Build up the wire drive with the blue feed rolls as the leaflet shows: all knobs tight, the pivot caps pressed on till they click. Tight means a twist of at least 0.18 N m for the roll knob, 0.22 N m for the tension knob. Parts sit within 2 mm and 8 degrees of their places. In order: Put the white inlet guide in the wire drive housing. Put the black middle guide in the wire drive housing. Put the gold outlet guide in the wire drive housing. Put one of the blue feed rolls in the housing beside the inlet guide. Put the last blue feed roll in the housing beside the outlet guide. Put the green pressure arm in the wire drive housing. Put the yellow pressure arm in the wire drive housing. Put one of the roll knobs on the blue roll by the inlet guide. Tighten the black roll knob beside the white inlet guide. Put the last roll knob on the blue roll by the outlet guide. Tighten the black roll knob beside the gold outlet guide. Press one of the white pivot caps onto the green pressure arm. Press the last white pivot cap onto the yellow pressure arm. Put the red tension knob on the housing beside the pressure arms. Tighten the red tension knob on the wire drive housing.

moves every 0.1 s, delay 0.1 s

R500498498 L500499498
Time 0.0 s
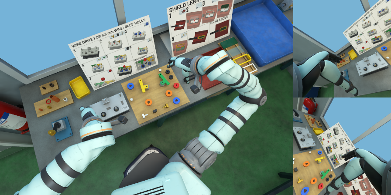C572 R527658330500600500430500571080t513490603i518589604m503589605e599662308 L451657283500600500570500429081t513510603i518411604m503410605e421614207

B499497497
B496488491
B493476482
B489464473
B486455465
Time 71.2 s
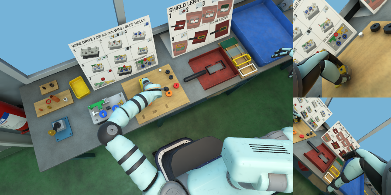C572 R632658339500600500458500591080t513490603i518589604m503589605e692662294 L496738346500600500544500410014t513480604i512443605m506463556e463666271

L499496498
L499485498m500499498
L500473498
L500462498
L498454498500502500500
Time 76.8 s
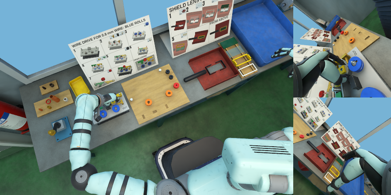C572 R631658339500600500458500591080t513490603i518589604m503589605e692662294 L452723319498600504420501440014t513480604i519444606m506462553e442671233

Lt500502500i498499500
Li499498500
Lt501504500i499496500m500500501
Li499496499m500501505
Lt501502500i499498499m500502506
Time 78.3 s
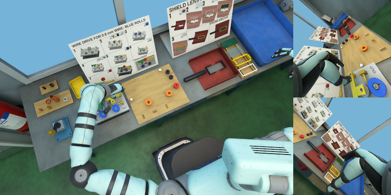C572 R631658339500600500458500591080t513490603i518589604m503589605e692662294 L464707327498600503429501429021t513484604i512437605m505464562e444663238

L550499534500482499500t500497500i500502500m500499500
L550498534501482499500t500503501i500497501m500500501
L550498534501482499500e526485541
L551498534500482499500e532483542
L550498534500482499500e537486542
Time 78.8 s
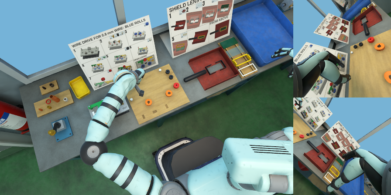C572 R632658339501600500458500591080t513490603i518589604m503589605e692662294 L491707346499600501456501410016t513481605i513440605m505464562e453657257

L550498535501482500500e543489542
L550500534501483500500e548492540
L548503532501483500500e551496536
L541514528501485500500e549505532
L532526522501488500500e542516527
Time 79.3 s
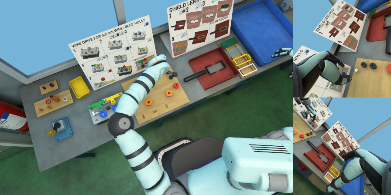C572 R632658339500600500458500591080t513490603i518589604m503589605e692662294 L518708365500600500488500401018t513482605i513439605m505464563e477651279

L519536513501493499500e528521519
L508540505501497500500
L502535500501499500500
L500526498
L500513498
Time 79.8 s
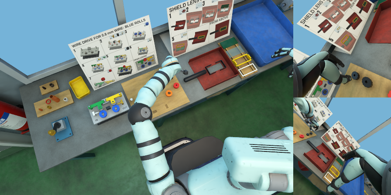C572 R632658339500600500458500591080t513490603i518589604m503589605e692662294 L528724372500600500500500400018t513482605i513439605m505464563e490661287

hold
hold
hold
L499499498
hold
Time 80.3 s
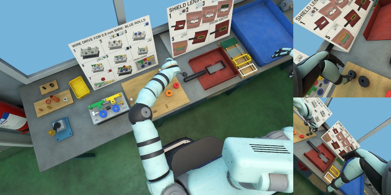C572 R632658339500600500458500591080t513490603i518589604m503589605e692662294 L528730372500600500500500400018t513482605i513439605m505464563e490663288

L499503498
L499512497500499500500
L499517497
L499517498
L500512498
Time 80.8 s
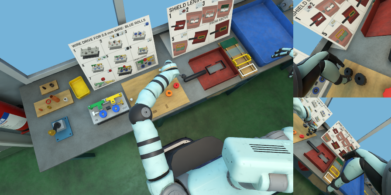C572 R632658339500600500458500591080t513490603i518589604m503589605e692662294 L528736372500600500501500400018t513482605i513439605m505464563e490665288

L500505498
hold
hold
Lt500493500i500505500
hold
Lt500493500i500505500
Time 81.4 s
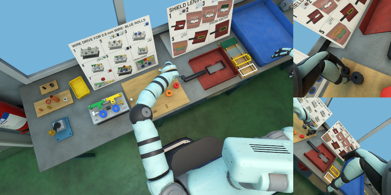C572 R632658339500600500458500591080t513490603i518589604m503589605e692662294 L528738372500600500501500400014t513479605i513441605m505464563e491668288

Lt500495500i500505500
Lt500494498i500506498m500500499
Lt500489496i501512496m500500497
Lt501483494i502517494
Li502515495m500500497
Lm500500497
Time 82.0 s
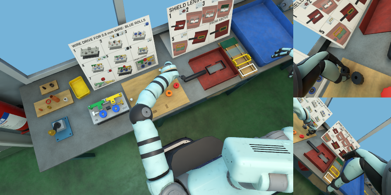C572 R632658339500600500458500591080t513490603i518589604m503589605e692662294 L528738372500600500501500400009t513476604i512445605m505464560e491668288

Li503515495
Lm500500497
hold
hold
Lm500500498
hold
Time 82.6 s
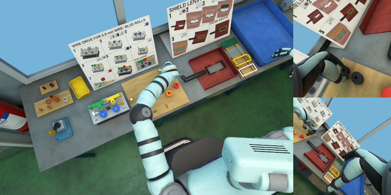C572 R632658339500600500458500591080t513490603i518589604m503589605e692662294 L528738372500600500501500400009t512476604i514445605m505464555e491668288

L499498498
Lt502484495m500499498
L499498498
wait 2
L499485498
L499471498
L499461498
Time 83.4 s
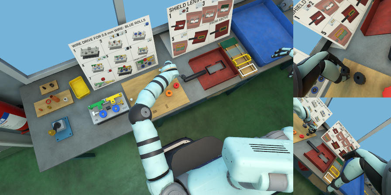C572 R632658339500600500458500591080t513490603i518589604m503589605e692662294 L527734371500600500501500400009t513476604i514445605m505463553e490666288

L498456497500499500500e500474496
L494453493500496500500e498470494
L487454488499492500500
L474464479499485500500
L463474470500477500500
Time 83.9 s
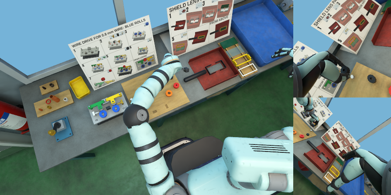C572 R632658339500600500458500591080t513490603i518589604m503589605e692662294 L523711368500600500510500400009t513476604i514445605m505463553e487651284

L456486464500472500500
L452495461499470500500
L451499461499469500500e488477478
L451499461499469501500
L451499460498469501500
